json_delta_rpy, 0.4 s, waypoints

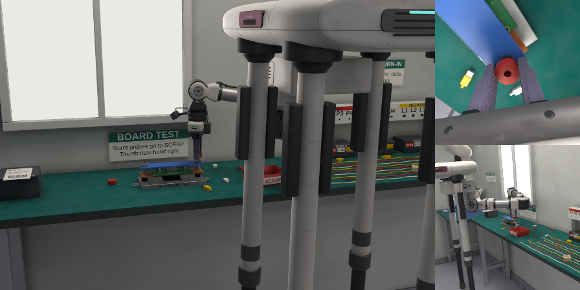R 638 164 93, 1 0 -100, 92 -40 1, 27. Base. Camera -941 553 520, 93 -27 -23, -28 -96 1

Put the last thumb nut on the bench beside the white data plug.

{"arm": {"position": {"x": -0.4, "y": -1.9, "z": 11.0}, "rotation": {"roll": -0.3, "pitch": 0.5, "yaw": 0.0}, "grip": 0.00}, "base": {"forward": 0.0, "left": -0.2, "turn_left": 0.0}}
